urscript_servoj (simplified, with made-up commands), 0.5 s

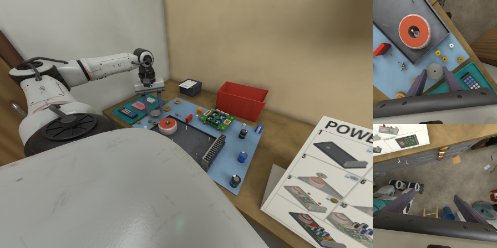R joints 30 117 -7 120 123 -99 23, 275 -416 217, 0 0 -100, 0 -100 0, 128. L joints 82 109 -81 99 -87 90 69, 262 610 48, 1 0 -100, -98 20 -1, 53. Torso joints 364. Base. Head 58 42. Camera 115 71 439, 40 63 -67, 84 -54 0
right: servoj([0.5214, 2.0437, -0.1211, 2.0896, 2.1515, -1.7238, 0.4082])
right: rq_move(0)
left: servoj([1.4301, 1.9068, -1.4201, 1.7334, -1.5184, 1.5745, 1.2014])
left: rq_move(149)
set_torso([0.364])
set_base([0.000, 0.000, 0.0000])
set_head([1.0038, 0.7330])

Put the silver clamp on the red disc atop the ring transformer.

right: servoj([0.5230, 2.0422, -0.1250, 2.0922, 2.1491, -1.7216, 0.4092])
left: servoj([1.5110, 1.8867, -1.3054, 1.9495, -1.4759, 1.7568, 1.6841])
left: rq_move(169)
set_torso([0.365])
set_base([0.000, 0.000, -0.0004])
set_head([1.0018, 0.7326])
